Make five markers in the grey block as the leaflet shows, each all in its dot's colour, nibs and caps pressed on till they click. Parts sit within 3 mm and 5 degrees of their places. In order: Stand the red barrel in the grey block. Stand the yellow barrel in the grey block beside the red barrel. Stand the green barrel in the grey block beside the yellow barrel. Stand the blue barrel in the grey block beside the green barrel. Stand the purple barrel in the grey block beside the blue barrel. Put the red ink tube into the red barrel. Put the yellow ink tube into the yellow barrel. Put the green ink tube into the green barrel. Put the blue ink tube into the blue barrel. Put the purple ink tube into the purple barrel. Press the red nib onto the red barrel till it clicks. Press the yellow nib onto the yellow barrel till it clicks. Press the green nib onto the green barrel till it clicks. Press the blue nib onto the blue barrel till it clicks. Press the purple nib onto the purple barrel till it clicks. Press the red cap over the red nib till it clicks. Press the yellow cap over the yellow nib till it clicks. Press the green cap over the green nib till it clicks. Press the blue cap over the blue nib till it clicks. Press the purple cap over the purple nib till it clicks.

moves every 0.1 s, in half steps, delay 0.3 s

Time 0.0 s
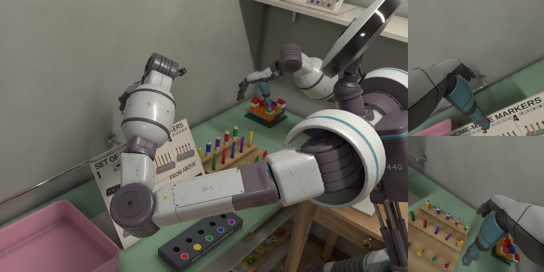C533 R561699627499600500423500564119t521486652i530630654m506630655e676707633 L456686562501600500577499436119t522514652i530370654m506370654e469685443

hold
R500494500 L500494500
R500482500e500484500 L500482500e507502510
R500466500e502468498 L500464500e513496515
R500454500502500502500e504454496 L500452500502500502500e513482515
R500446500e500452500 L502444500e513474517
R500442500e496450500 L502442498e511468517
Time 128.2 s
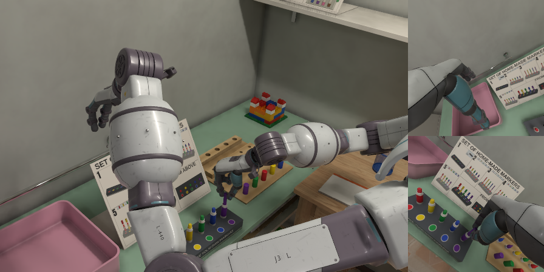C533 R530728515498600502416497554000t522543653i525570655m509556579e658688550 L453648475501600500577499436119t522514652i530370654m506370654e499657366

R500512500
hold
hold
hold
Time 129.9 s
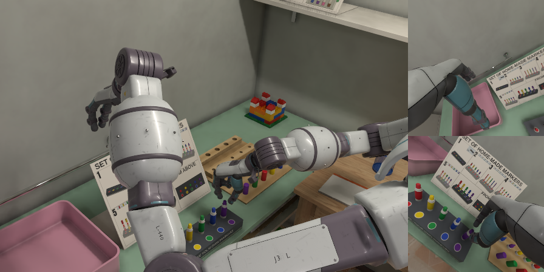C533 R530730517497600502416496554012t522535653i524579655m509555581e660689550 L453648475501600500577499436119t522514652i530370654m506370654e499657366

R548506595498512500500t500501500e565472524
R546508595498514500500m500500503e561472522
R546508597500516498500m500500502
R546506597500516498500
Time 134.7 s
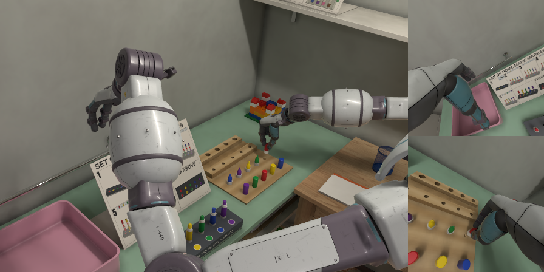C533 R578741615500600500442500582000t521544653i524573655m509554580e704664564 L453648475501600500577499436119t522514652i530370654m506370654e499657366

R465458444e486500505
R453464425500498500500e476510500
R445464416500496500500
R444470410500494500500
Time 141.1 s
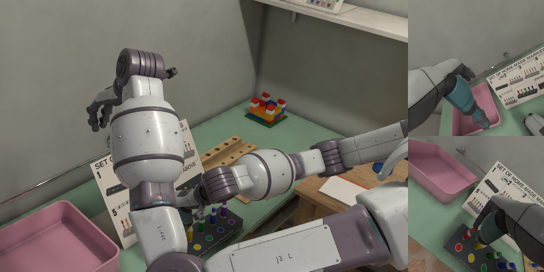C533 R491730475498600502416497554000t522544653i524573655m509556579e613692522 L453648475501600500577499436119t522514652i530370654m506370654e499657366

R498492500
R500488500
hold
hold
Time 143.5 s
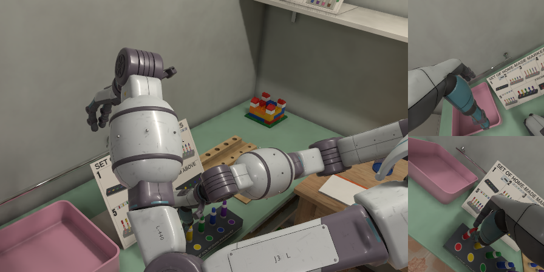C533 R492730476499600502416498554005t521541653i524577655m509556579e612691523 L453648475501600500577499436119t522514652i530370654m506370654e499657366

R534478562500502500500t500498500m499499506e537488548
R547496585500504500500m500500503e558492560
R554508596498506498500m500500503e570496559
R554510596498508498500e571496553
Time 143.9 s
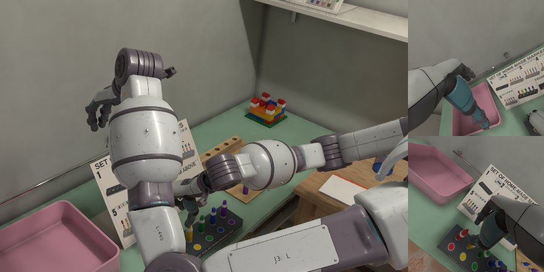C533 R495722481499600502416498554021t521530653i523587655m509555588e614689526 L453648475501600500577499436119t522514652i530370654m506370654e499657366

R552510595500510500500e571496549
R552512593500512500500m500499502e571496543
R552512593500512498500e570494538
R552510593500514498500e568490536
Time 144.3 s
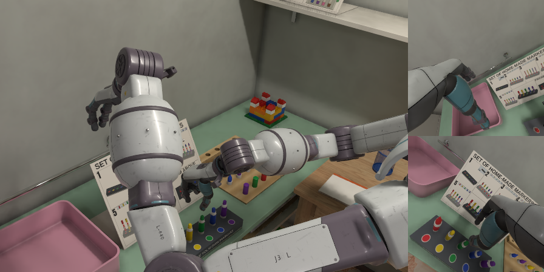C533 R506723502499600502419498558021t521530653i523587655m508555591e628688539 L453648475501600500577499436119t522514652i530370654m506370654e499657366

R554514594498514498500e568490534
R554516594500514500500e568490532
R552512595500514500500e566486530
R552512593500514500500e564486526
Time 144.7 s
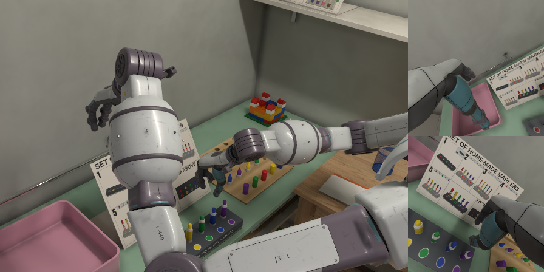C533 R518726522499600501425499566020t521530653i523587655m508554593e643687548 L453648475501600500577499436119t522514652i530370654m506370654e499657366

R552512595500514500500e563484524
R554516594500514498500e561482522
R552514595500512498500e559480522
R552514593500510500500e559480520
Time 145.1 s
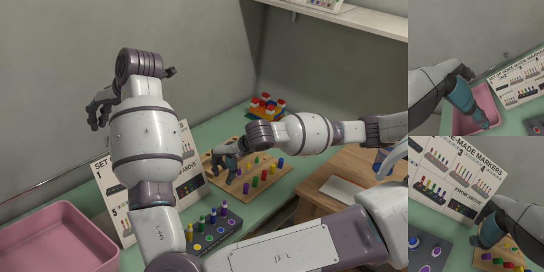C533 R530728543499600501432499574020t521530653i523587655m508554593e658684554 L453648475501600500577499436119t522514652i530370654m506370654e499657366

R554518594500510500500e559480518
R552514595500508500500e557476516
R552514593500506500500e555474516
R552518591e553474513
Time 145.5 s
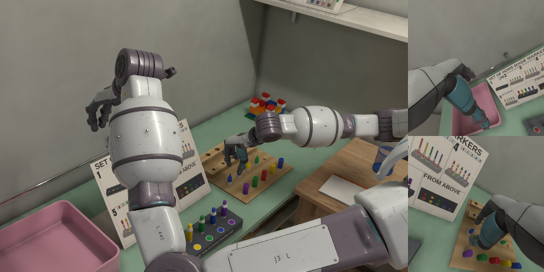C533 R541732563500600500439500579020t521530653i523587655m508554593e672680559 L453649475501600500577499436119t522514652i530370654m506370654e499657366

R549522585e547478511
R541518577e540480509
R529524550
R514524525
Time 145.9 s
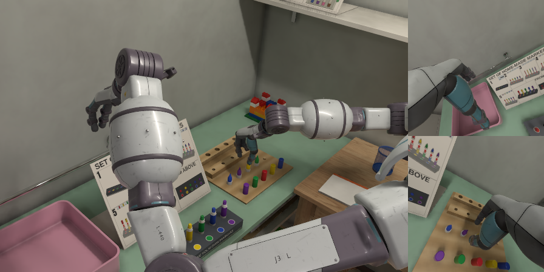C533 R553735584500600500442500581020t521530653i523587655m508554593e684674562 L453648475501600500577499436119t522514652i530370654m506370654e499657366

R503516508
hold
hold
R500500498
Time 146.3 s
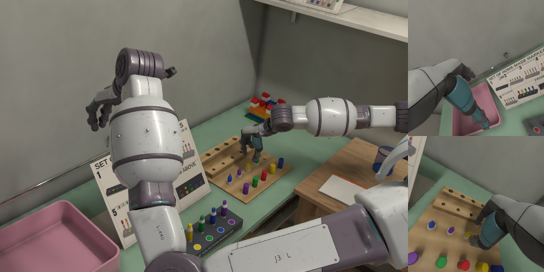C533 R558740593500600500442500582020t521530653i523587655m508554593e689672563 L453648475501600500577499436119t522514652i530370654m506370654e499657366

hold
hold
R500508500t500504500i500495500
R500516498t500505500i500494500
R502526498t500505500i500494500
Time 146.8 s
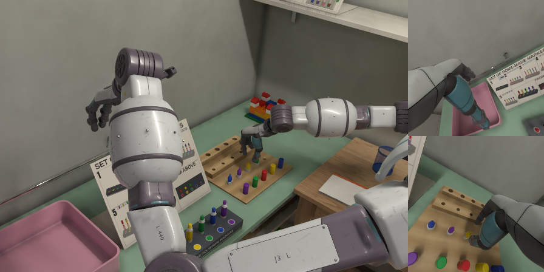C533 R558740593500600500442500582020t521530653i523587655m508554593e689672563 L453648475501600500577499436119t522514652i530370654m506370654e499657366

R502532500t500504500i501494500
R502532500t500504500i501494500
R500526500t500504500i501494500
R500516500t500504500i501494500
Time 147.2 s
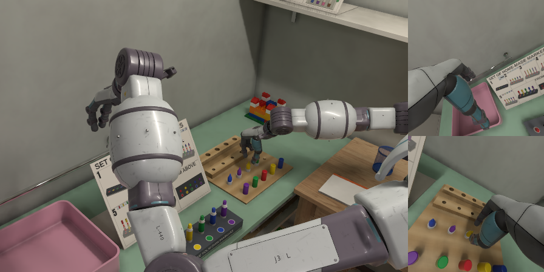C533 R558744593500600500442500581013t521534653i523581655m508554593e689674562 L453648475501600500577499436119t522514652i530370654m506370654e499657366

R500510500t500504500i501494500
Rt500505500i501494500
Rt500505500i500494500
Rt500504499i500495498m500500499
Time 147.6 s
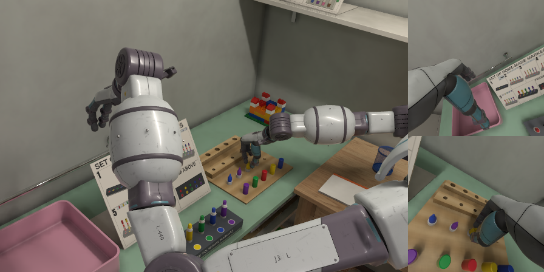C533 R558749593500600500442500581005t521539653i524574655m508554593e689676561 L453648475501600500577499436119t522514652i530370654m506370654e499657366

Rt501508497i501491496m500500496
Rt501512496i502488495
Ri502489496m500500496
R500492500i502488496m500500496
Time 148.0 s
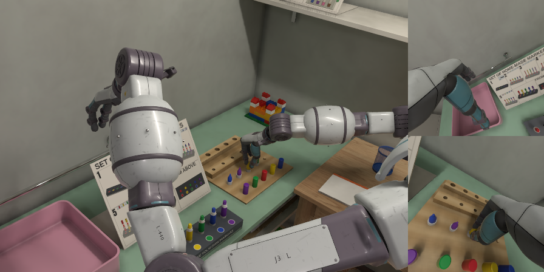C533 R558749593500600500442500582001t521541654i524570656m508554593e689676560 L453648475501600500577499436119t522514652i530370654m506370654e499657366

R500482500t502512497m500500496
R500470500m500500496
R500464500
R500466502m500500496e501482510
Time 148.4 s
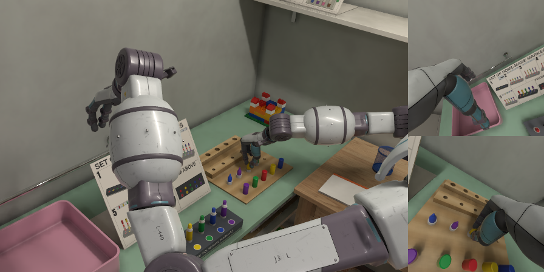C533 R558749593500600500442500582000t520542653i524570655m509554588e689676561 L453648475501600500577499436119t522514652i530370654m506370654e499657366

R500476502e501484510
R498486500m500500496
hold
Rm500501498
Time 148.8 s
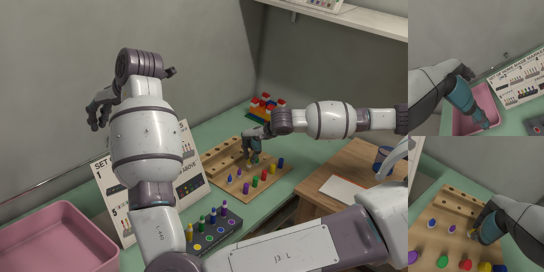C533 R558742593500600500442500582000t520542653i524570655m509554583e690673562 L453648475501600500577499436119t522514652i530370654m506370654e499657366

hold
R500498498
R498488494
R493476488
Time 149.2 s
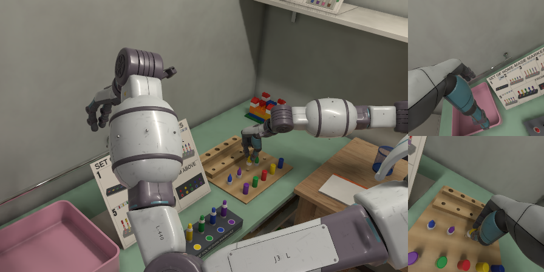C533 R558741593500600500442500582000t520542653i524570655m509555579e690672563 L453648475501600500577499436119t522514652i530370654m506370654e498657366

R480466467
R469462444
R460462427500496500500
R455466419500494498500e458510497
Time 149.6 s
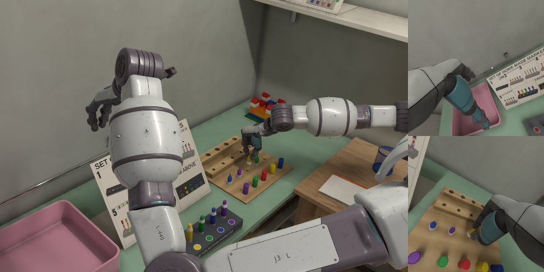C533 R558738592500600500442500582000t520542653i524570655m509555579e689672563 L453648475501600500577499436119t522514652i530370654m506370654e499657366

R453474413498492498500t504512496e452510495
R453476413498490500500e450514493
R452478411498488500500e449516489
R452482411500486498500e447518489
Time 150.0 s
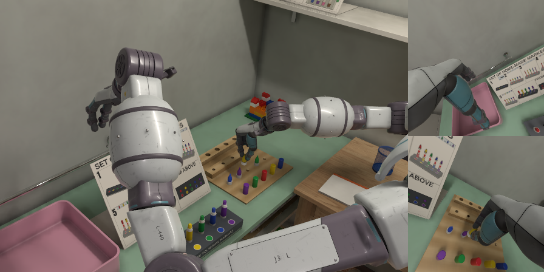C533 R550730577500600500440500580000t520542653i524570655m509555579e682674562 L453648475501600500577499436119t522514652i530370654m506370654e498657366

R451480413500486500500e445514486
R454486411498486500500e445516484
R452482411498484500500e441514484
R452486409498484500500e439514482
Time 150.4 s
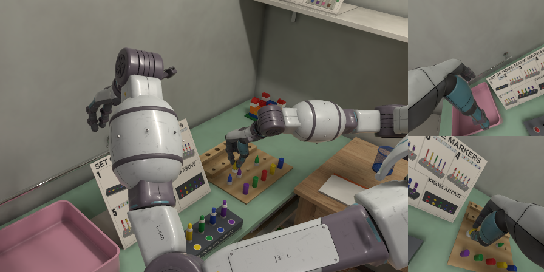C533 R539725558500600500433500575000t522542653i524570655m509555579e671677560 L453648475501600500577499436119t522514652i530370654m506370654e498657366

R452486411500484500500e437512478
R451484413500484500500e435510476
R452486411498486500500e434510474
R454488411498488500500e432512470
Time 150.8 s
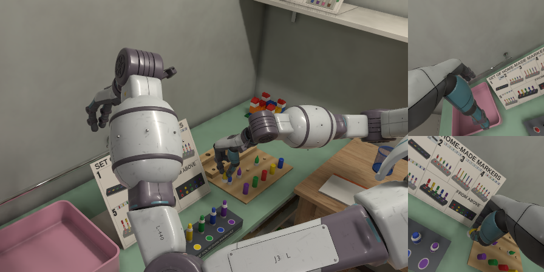C533 R529722538500600499425501566000t522542653i524570655m509555579e659681557 L453648475501600499577499436119t522514652i530370654m506370654e498657366

R452486411500490500500e430510466
R452488411500492500500e428508461
R452488409500494500500e426508459
R454490411500496500500e429508455
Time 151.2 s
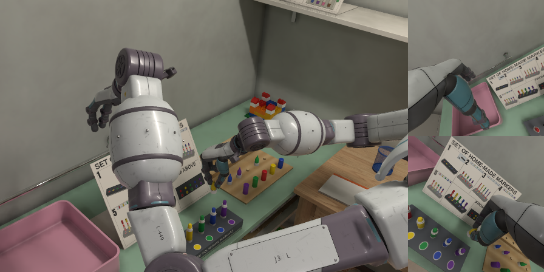C533 R518718518501600499419501558000t522542653i524570655m509555579e644683551 L453648475501600499577499436119t522514652i530370654m506370654e498657366

R455492419e435508454
R460494427e443506456
R473504446e462506468
R484508469
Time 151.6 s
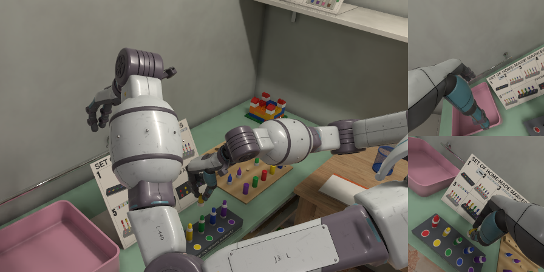C533 R507716499501600499416501554000t522542653i524570655m509555579e628685542 L453648475501600499577499436119t522514652i530370654m506370654e499657366

R493504488
R498502496
hold
hold
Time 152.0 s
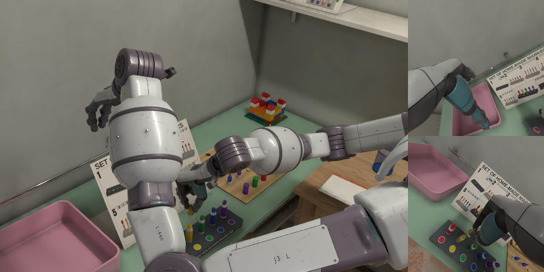C533 R501716487501600500416501554000t522542653i524570655m509555579e619686535 L453648475501600500577499436119t522514652i530370654m506370654e499657366

R502510500500500502500
R502520500
R502530500502500502500
R502530500
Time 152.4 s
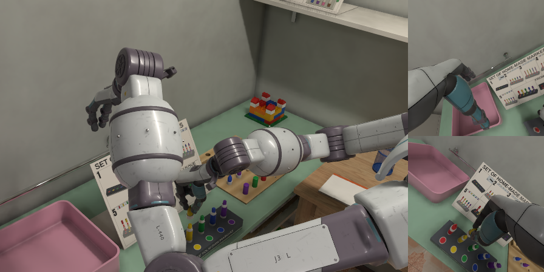C533 R500716486501600500416501554000t522542653i524570655m509555579e618686534 L453648475501600500577499436119t522514652i530370654m506370654e499657366

R502530500500500502500
R500524500
R500522500
R500522500
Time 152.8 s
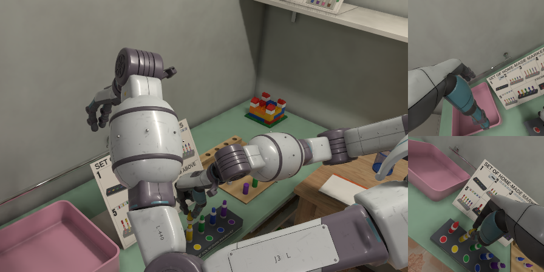C533 R501722486500600500416500554000t522542653i524570655m509555579e620689533 L453648475501600500577499436119t522514652i530370654m506370654e499657366

R500522500
R500518498e502500500
R500510498
hold
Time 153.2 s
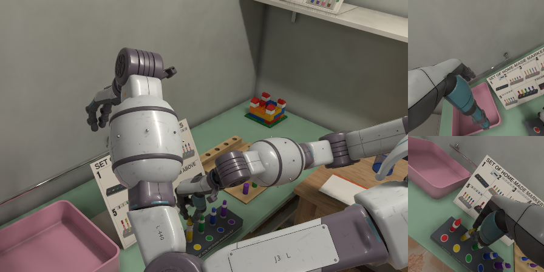C533 R501727486499600500416499554000t522542653i524570655m509555579e622691532 L453648475501600500577499436119t522514652i530370654m506370654e499657366

hold
hold
R500504502
R500506502
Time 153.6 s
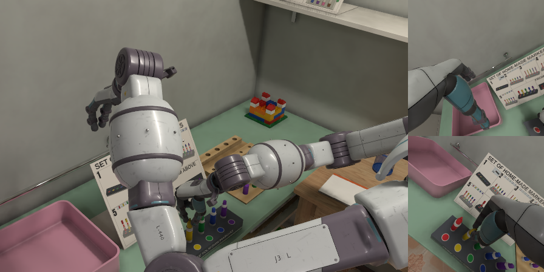C533 R501730486499600500416499554000t522542653i524570655m509555579e623691532 L453648475501600500577499436119t522514652i530370654m506370654e499657366

R500510500
R500514500
R500520500
R500526502
R502528502t501512497
R502530502
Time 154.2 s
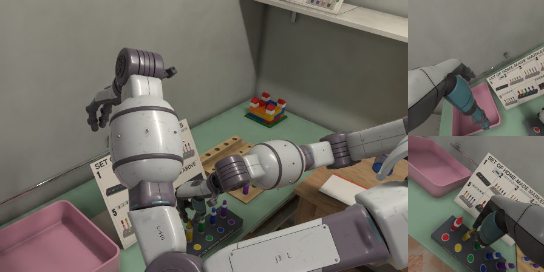C533 R501730486499600500416499554000t522542653i524570655m509555579e623691532 L453648475501600500577499436119t522514652i530370654m506370654e499657366

hold
hold
R500518502
R502508502
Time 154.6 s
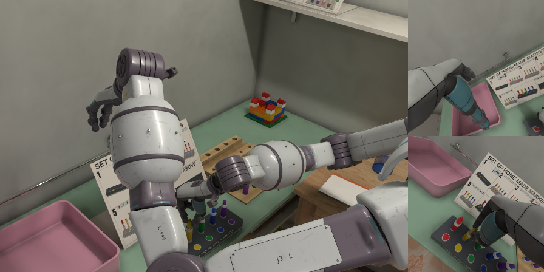C533 R501730486498600500416498554000t521542653i524570655m509555579e623691532 L453648474501600500577499436119t522514652i530370654m506370654e499657366

R500500502
R500496502
R500490500
R500488500
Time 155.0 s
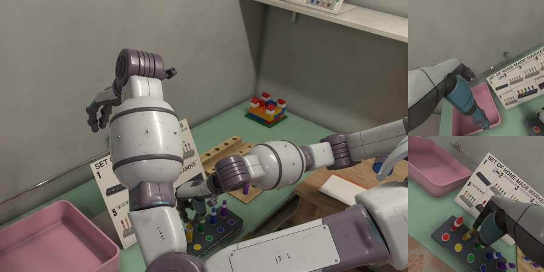C533 R501730486499600500416499554000t521542653i524570655m509555579e623691532 L453649475501600500577499436119t522514652i530370654m506370654e499657366

R500492500
hold
hold
hold
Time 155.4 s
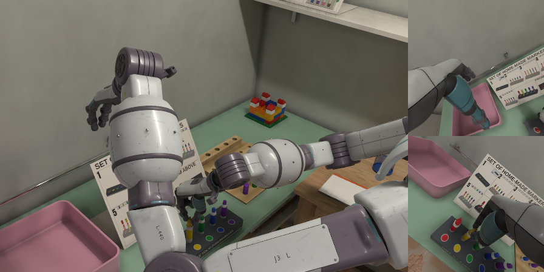C533 R501728486499600500416499554000t521542653i524570655m509555579e622691532 L453648475501600500577499436119t522514652i530370654m506370654e498657366

R500508500
R500516498
R502514498
hold
hold
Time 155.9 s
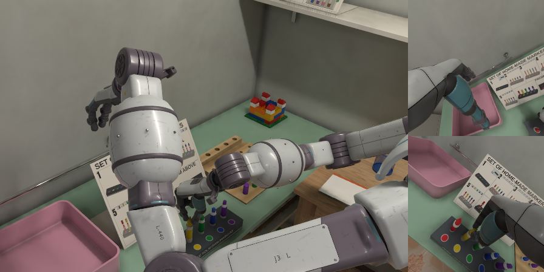C533 R501728486499600500416499554000t521542653i524570655m509555579e623691532 L453648475501600500577499436119t522514652i530370654m506370654e499657366

hold
Rt501506498i501494498
R500506500t501500500i500499500
Rt500499500i500501500
R500504500
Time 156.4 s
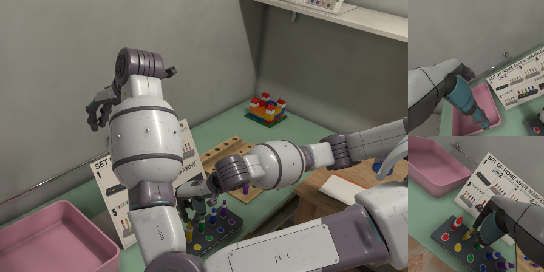C533 R501730486499600500416499554000t521542653i524570655m509555579e623691532 L453648475501600500577499436119t522514652i530370654m506370654e499657366

Rt500499500i500501500
R500500502i500501500e498494506
R500488502t500495500i499506500m500500501
R502472504t500491500i498512499m500498504
